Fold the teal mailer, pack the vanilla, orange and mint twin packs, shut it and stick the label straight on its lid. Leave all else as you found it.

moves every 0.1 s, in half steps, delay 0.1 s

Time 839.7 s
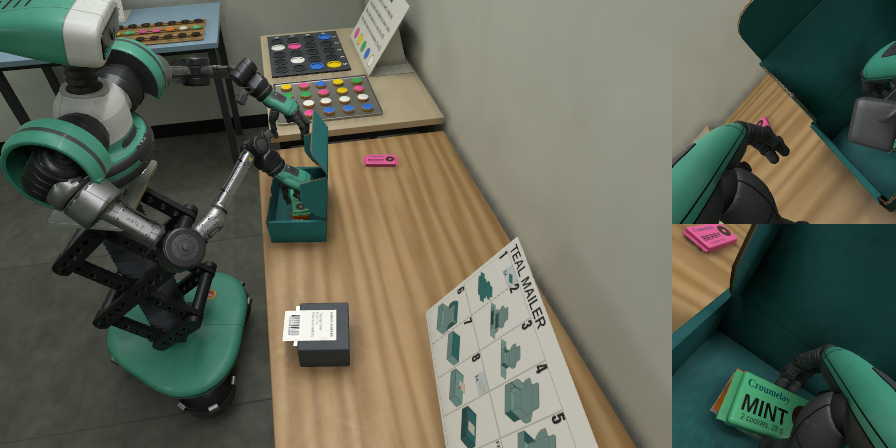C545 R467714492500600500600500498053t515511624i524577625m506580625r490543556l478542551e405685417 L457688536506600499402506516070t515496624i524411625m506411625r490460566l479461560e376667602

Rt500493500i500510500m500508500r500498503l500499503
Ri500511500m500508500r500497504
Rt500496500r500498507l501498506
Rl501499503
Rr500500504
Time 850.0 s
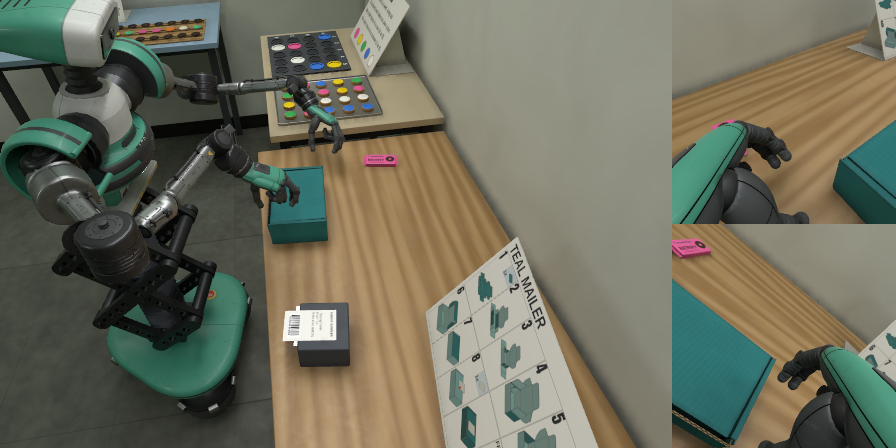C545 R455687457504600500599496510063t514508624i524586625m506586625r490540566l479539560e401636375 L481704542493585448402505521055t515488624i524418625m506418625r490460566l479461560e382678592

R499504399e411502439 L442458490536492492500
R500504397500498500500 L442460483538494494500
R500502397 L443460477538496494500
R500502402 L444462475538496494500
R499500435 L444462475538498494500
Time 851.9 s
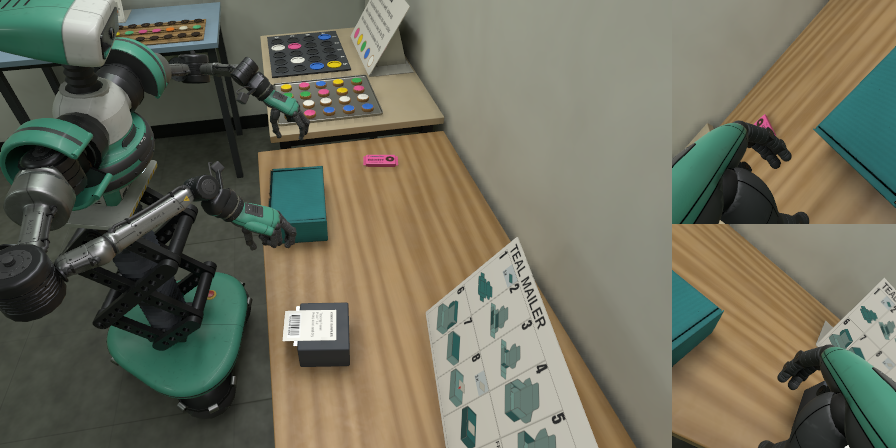C545 R455688425505600500599495512063t514508624i524586625m506586625r490540566l479539560e371637358 L457689537505600499401505516055t515488624i524418625m506418625r490460566l479461560e376665603

B498499500
B493493502
B485485506
R495498497501500498500 L495496497 B477477510
B471471512
B468467514
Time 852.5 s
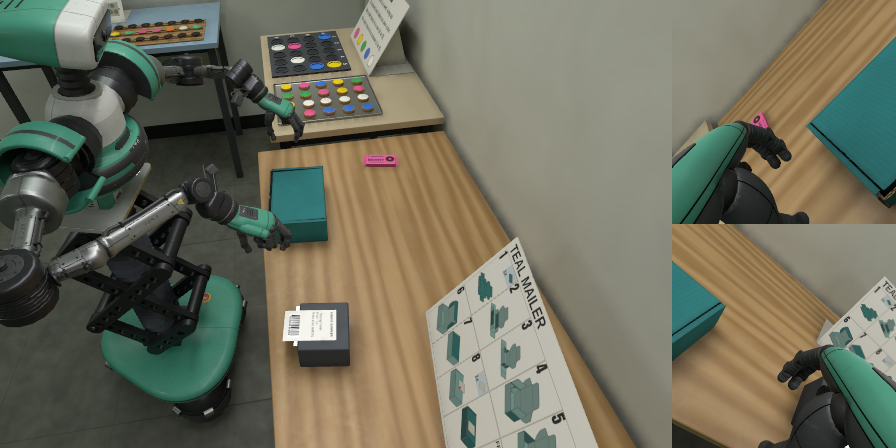C545 R451688422505600500599495513063t514508624i524586625m506586625r490540566l479539560e367637353 L452689534505600499401505514055t515488624i524418625m506418625r490460566l479461560e368665598

B467466514
B468468514
B472472512
R502500501 B478478510
B486486506
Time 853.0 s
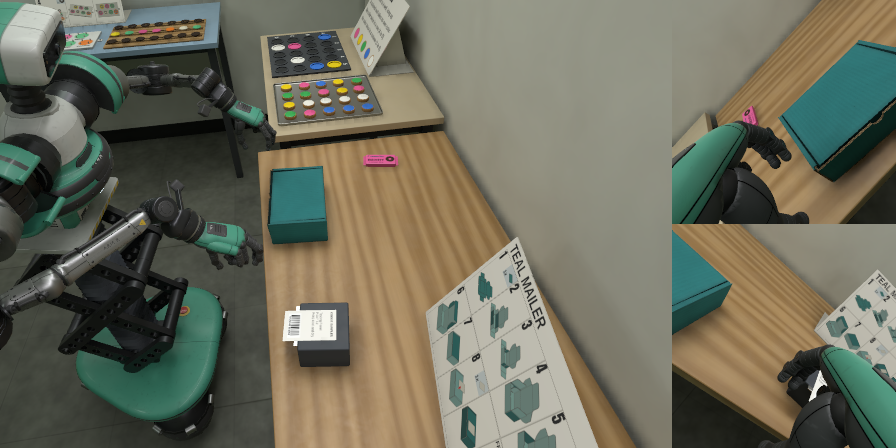C545 R436688410505600501598495518063t514508624i524586625m506586625r490540566l479539560e357637338 L432688522505600500401505510055t515488624i524418625m506418625r490460566l479461560e346665583

hold
hold
hold
hold
hold
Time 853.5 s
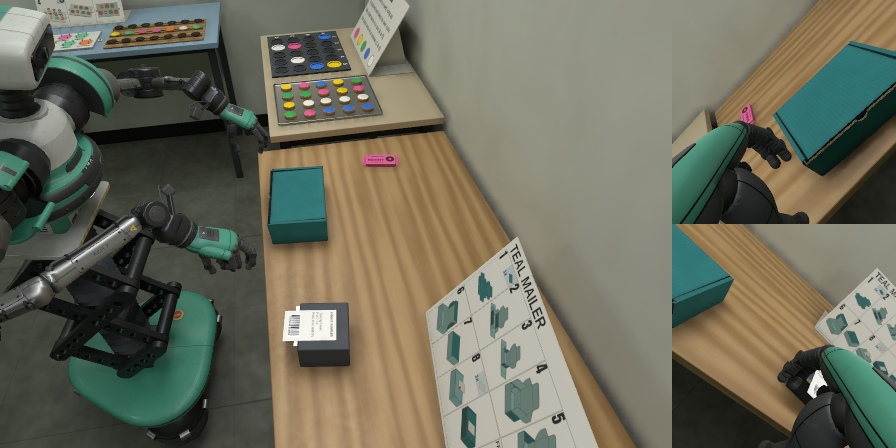C545 R434688409505600501598495519063t514508624i524586625m506586625r490540566l479539560e355637335 L429689521505600499400505508055t515488624i524418625m506418625r490460566l479461560e342665580

hold
hold
hold
R508500488500502486500t501505500i500496500m500496500
R510500473503506471500t501510500i500491500m500490500
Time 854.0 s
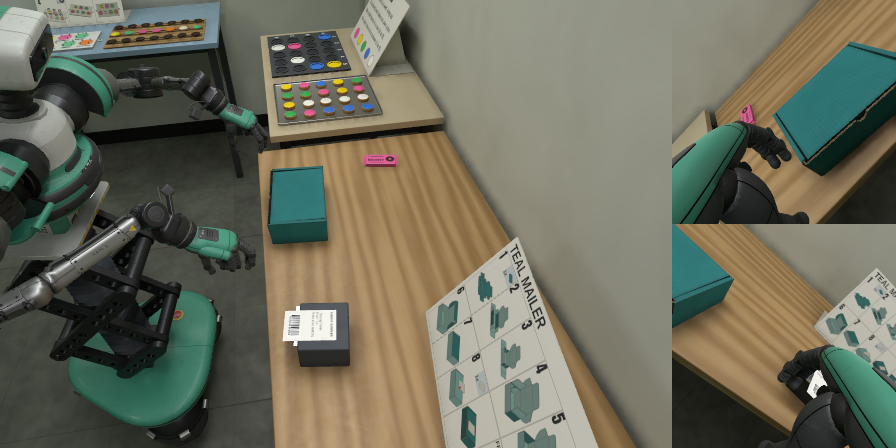C545 R434688408505600501598495519063t514508624i524586625m506586625r490540566l479539560e355637335 L428689520505600500401505509055t515488624i524418625m506418625r490460566l479461560e342665580

R510502466504508462500t500513500i500488500m500488500
R512502467504506462500t500511500i500488500m500488500
R515502469502506463500t500499500i500499500m500499500
R515502469502506463500t501509498i499495499m500495498r500500498l500500499
R514504468504506462500t500499500i500497500m500497500r500500499l500499500
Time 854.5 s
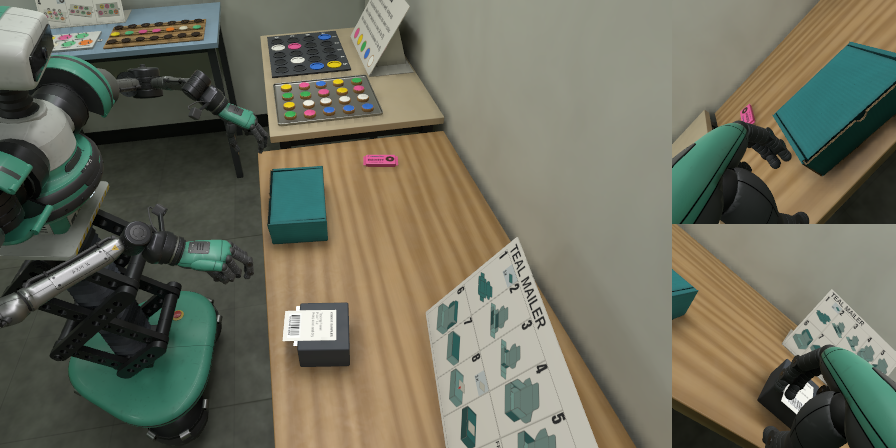C545 R439688401534594502593466513037t515521624i524573625m506572626r490540566l479539560e344639332 L428689520505600500401505509055t515488624i524418625m506418625r490460566l479461560e342665580

R514502468504506462500t500503500i500495500m500495500
R514504468504508462500t499501501r500500501
R516504468504508462500t501514497i499494498m500494498r500500499l501501499
R517504470504506462500t500501500i500499500m500500501r500500501l501501500
R517504470502506463500t500504500i500498500m500498500r500501500
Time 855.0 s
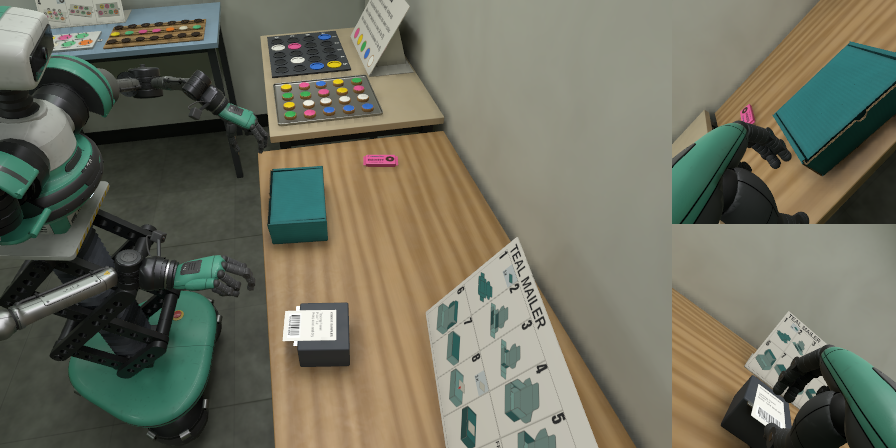C545 R443688393560580502579440507029t515524624i523568625m506568625r490540566l478539560e338640331 L428689520505600500401505509055t515488624i524418625m506418625r490460566l479461560e342665580

R515504469502506463500t499495502i501503501m500503501r500500501
R516502468504506462500
R517504470504506462500m500502500
R515504474502506463500
R510502485501504477500
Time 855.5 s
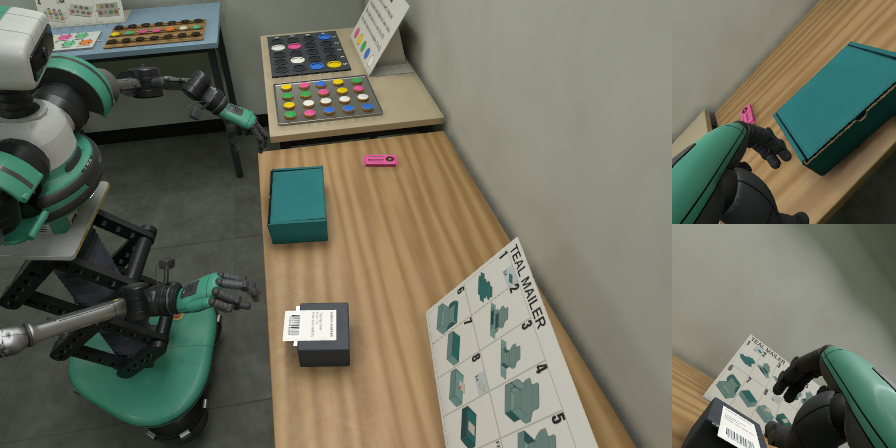C545 R448689384585553500553415501028t515526625i524568625m506569625r490540566l479539560e342643332 L428689520505600500401505509055t515488624i524418625m506418625r490460566l479461560e342665580

R504500493
hold
hold
R509528501500500500500
R519556500
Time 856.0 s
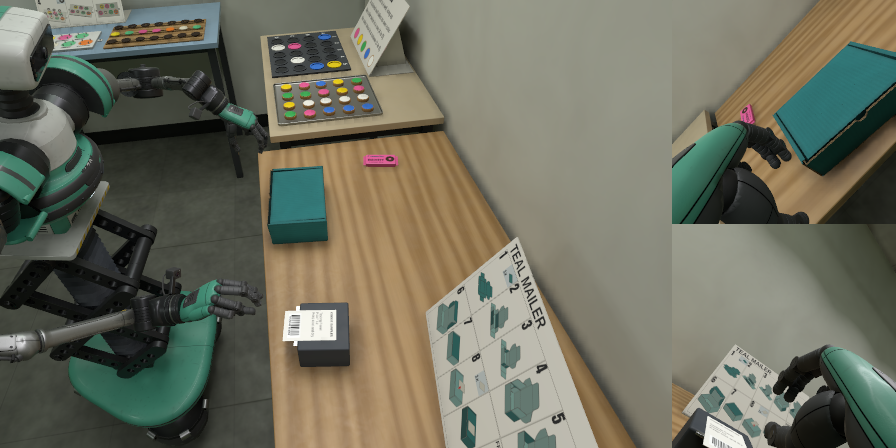C545 R450689382590544498544410500028t515526625i524569625m506569625r490540566l479539560e345644332 L428689520505600500401505509055t515488624i524418625m506418625r490460566l479461560e342665580

R523572501e555526519
R524570499500500500500
R526558500
R526548500
R532526499500500500500
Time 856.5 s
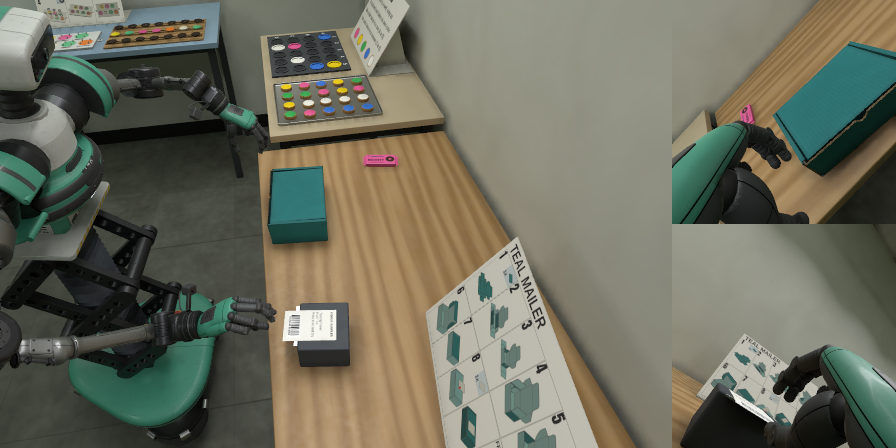C545 R456705382590544499544410500028t515526625i524569625m506569625r490540566l479539560e357651337 L428689520505600500400505509055t515488624i524418625m506418625r490460566l479461560e342665580

R534512499
R536502500
R533500500
R522498500
hold
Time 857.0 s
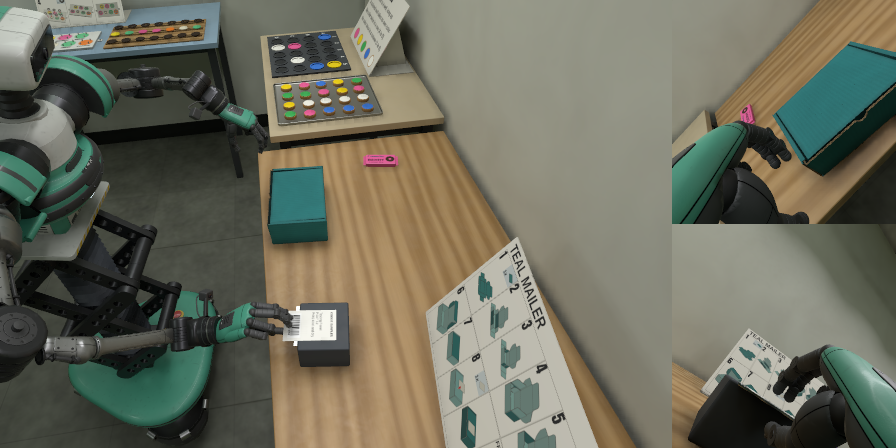C545 R464708382590544499544410500028t515526625i524569625m506569625r490540566l479539560e363654341 L428689520505600500401505509055t515488624i524418625m506418625r490460566l479461560e342665580

R500498500
hold
Rt500505500i500498500m500498500
Rt500507500i500495500m500495500
hold
Rt500506499i500495500m500495500
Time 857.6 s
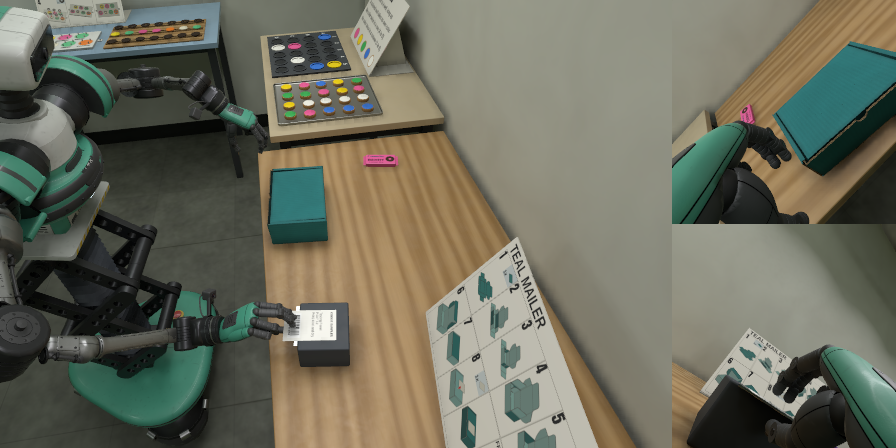C545 R466708382590544499544410500022t515529625i524567625m506566625r490540566l479539560e363654341 L428689520505600500401505509055t515488624i524418625m506418625r490460566l479461560e342665580

Rt500505500i500495500m500495500
Rt500505500i500495500m500495500
Rt500504500i500495500m500495500
Rt500505500i500495500m500495500
Rt500505500i500495500m500495500
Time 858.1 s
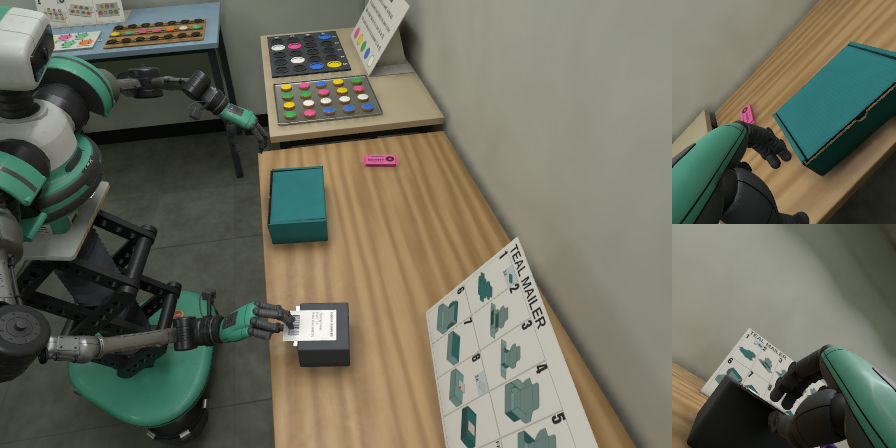C545 R465708382590544499544410500007t515537625i524559625m506559625r490540566l479539560e363654341 L428689520505600500401505509055t515488624i524418625m506418625r490460566l479461560e342665580

Rt500505500i500495500m500495500
Rt500502499i499499499m500499499
Rt501508497i499497498m499497498r500500499l500500499
Rt501513495i498495498m499495497r500500497l500500497
Rt501514495i498493498m499493497
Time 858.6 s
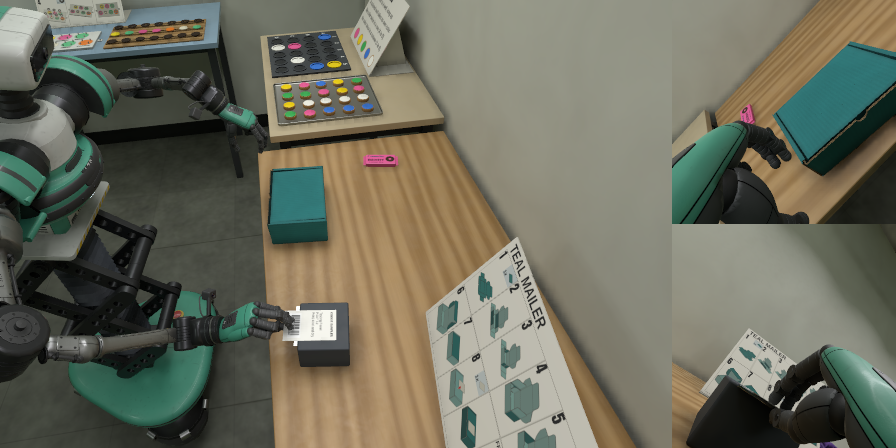C545 R465708382590544499544410500000t515540625i524555626m507555626r490540566l479539560e363654341 L428689520505600500401505509055t515488624i524418625m506418625r490460566l479461560e342665580

Rm500493496r500500497l501500497
R498500499i499492497r500500497l501500498
R491492499r500500497l501500498
R481482500t501511496r500500497l500500498
R471476500m499493497r500500497l500500498
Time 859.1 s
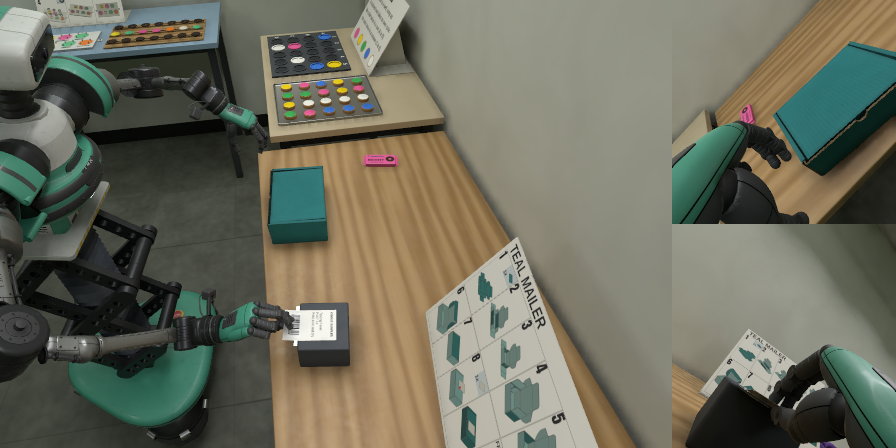C545 R465707382590544499544410500000t515543624i524555625m507555625r490540561l479540555e363654341 L428689520505600500400505509055t515488624i524418625m506418625r490460566l479461560e342665580

R468470501
R468468501i498494498r500501498l500501498
R468464501
R465460499
R462458499r499501499l500501499
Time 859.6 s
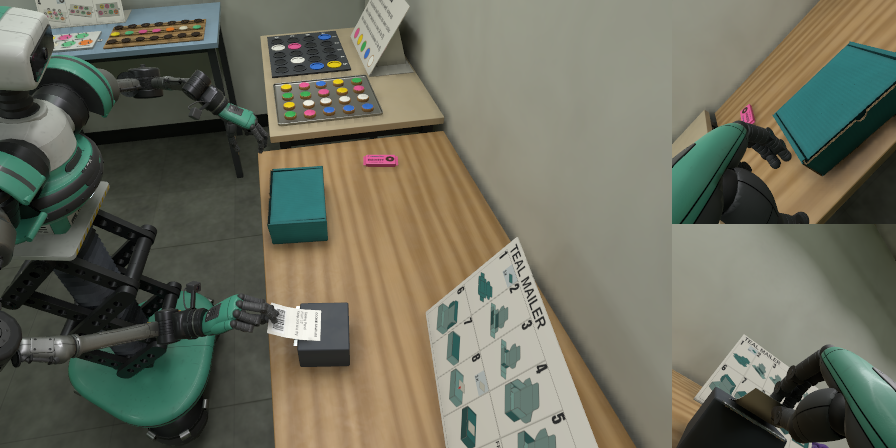C545 R457700382590544499544410500000t515543624i523554625m506554624r490541558l479540552e355650336 L428689520505600500401505509055t515488624i524418625m506418625r490460566l479461560e342665580

R460458500
R461460501
R476474501i499494497r500501499
R490490501
hold
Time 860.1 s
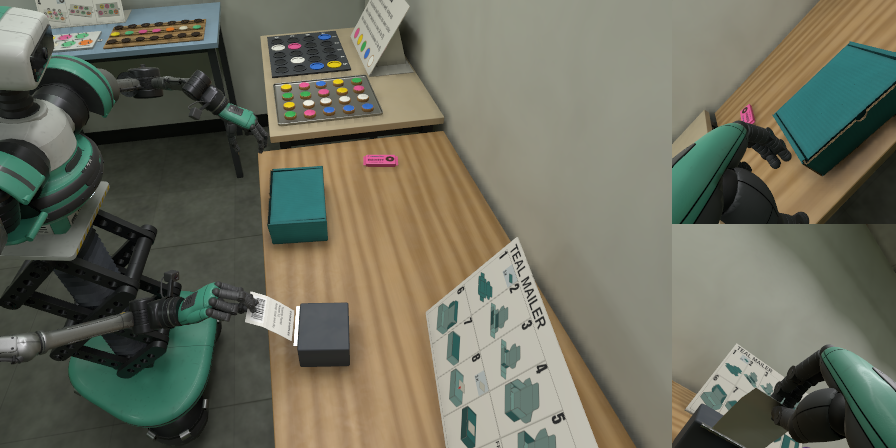C545 R448691382590544499544410500000t515543624i523554625m506554624r490542557l478541551e345645332 L428689520505600500401505509055t515488624i524418625m506418625r490460566l479461560e342665580

hold
hold
hold
R500502500
R500502500
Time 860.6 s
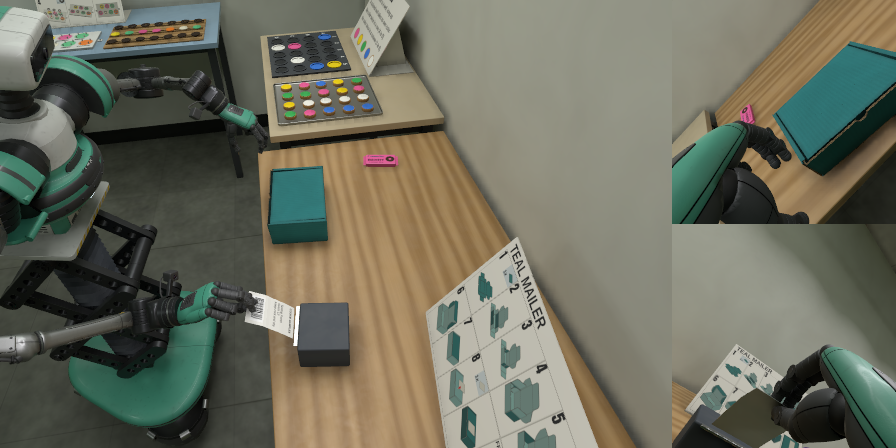C545 R448691382590544499544410500000t515543624i524554625m506554624r490542556l478542551e345645332 L428689520505600500401505509055t515488624i524418625m506418625r490460566l479461560e342665580

hold
hold
R498478544
R500458588500498500500
R503452612e558508517
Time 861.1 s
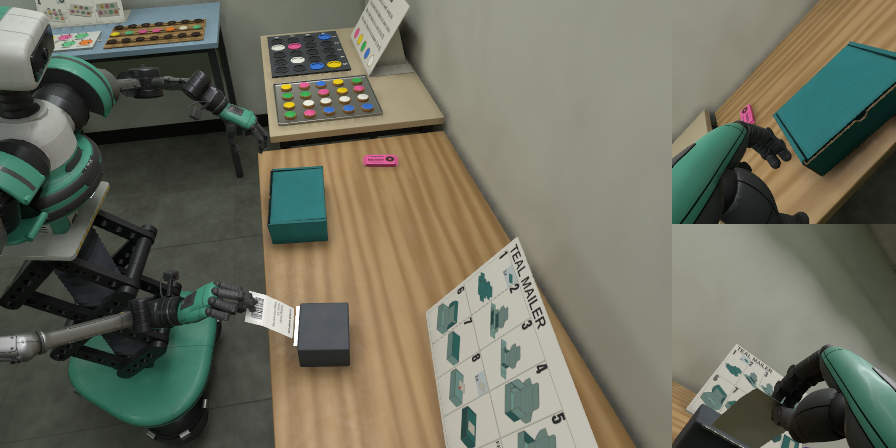C545 R448690385590544499544410500000t515543624i524554625m506554624r490542556l478541551e346645333 L428689520505600500401505509055t515488624i524418625m506418625r490460566l479461560e342665580

R506460614
R510472616500498500500
R513484616
R517490616500498500500e595530562
R519494617500498500500e595530574
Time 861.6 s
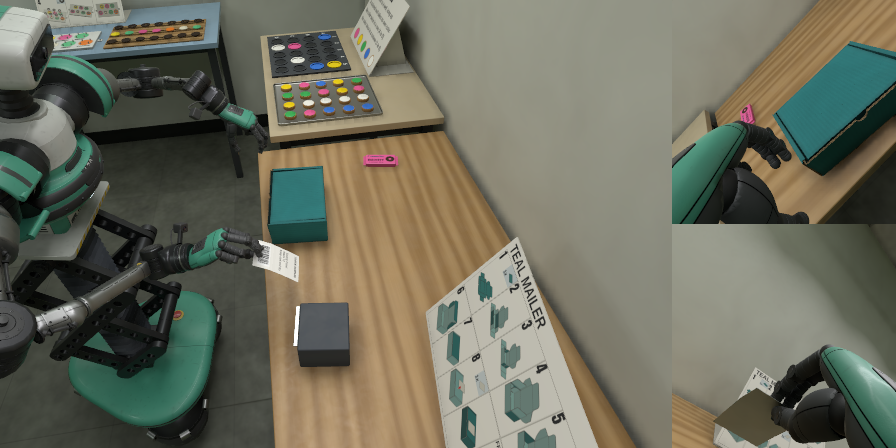C545 R449681411590544500544410500000t515543624i524554625m506554624r490542556l478541551e365650341 L428689520505600500400505509055t515488624i524418625m506418625r490460566l479461560e342665580

R519498620e588530584
R519498620500498500500e580530590
R519496620e570526594
R518498619500498500500e560526599
R518496619500498500500e550522602
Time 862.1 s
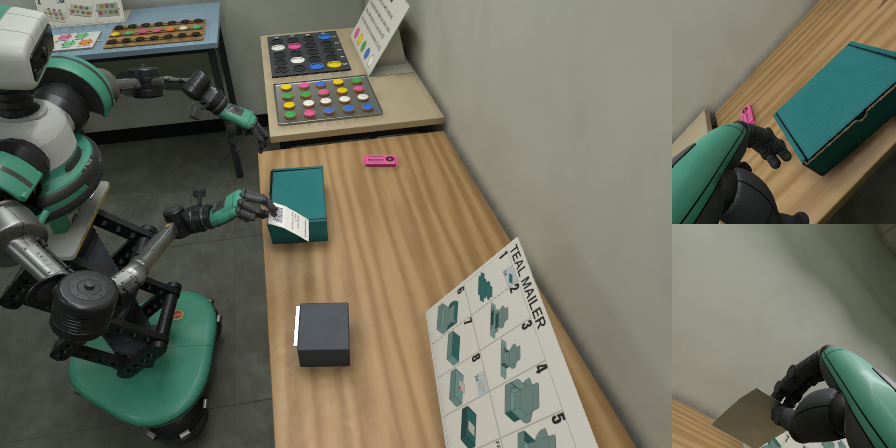C545 R455680445590544502544410501000t515543624i524554625m506554624r490542556l478542551e387658363 L428689520505600500400505509055t515488624i524418625m506418625r490460566l479461560e342665580

R518498619e542520604
R519498617500498500500e534518606
R519496617500496500500e525514607
R519496617e516510611
R518496612e508508605
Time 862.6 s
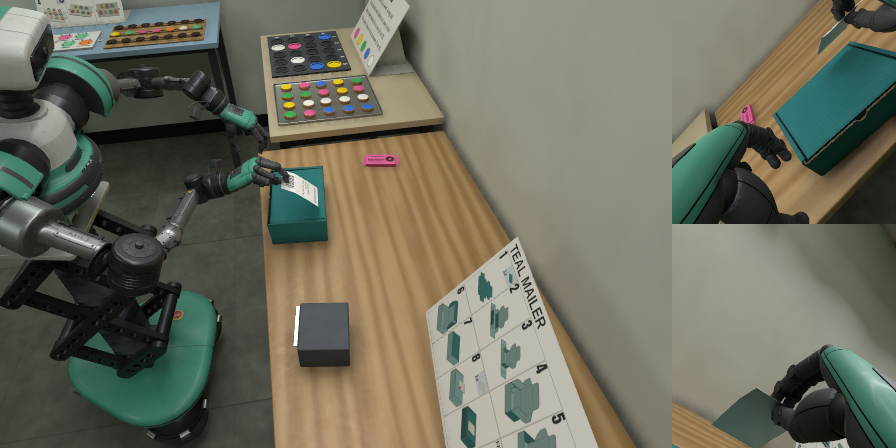C545 R460680476590544503544410502000t515543624i524554625m506554624r490542556l478542551e397663390 L428689520505600500400505509055t515488624i524418625m506418625r490460566l479461560e342665580

R511498571e501504568
R504500527
hold
hold
R499500497500498500500
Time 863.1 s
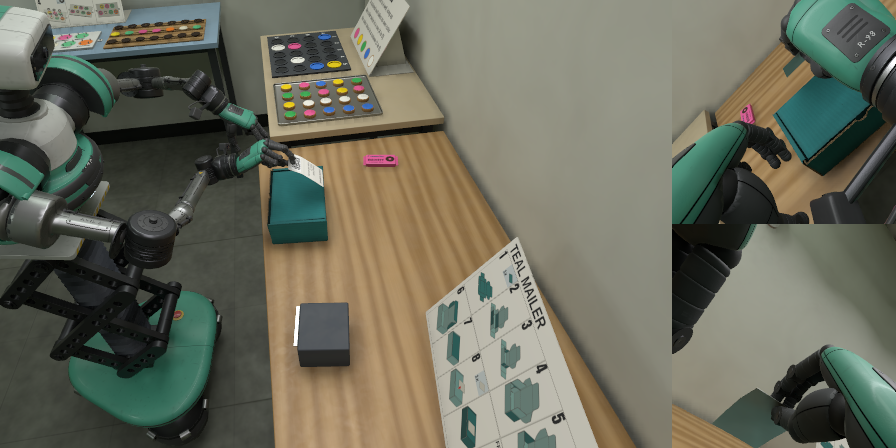C545 R462679492590544503544410502000t515543624i524554625m506554624r490542556l478542551e398664405 L428689520505600500401505509055t515488624i524418625m506418625r490460566l479461560e342665580

hold
R500510500 L509498504500506500500t500495500i500506500m500506500
R500530500 L527496510500514500500t500489500i500511500m500511500
R498544499 L541496515501522503500t500489500i500512500m500512500
R491544499501500503500 L547496516501524503500t500489500i500507500m500507500
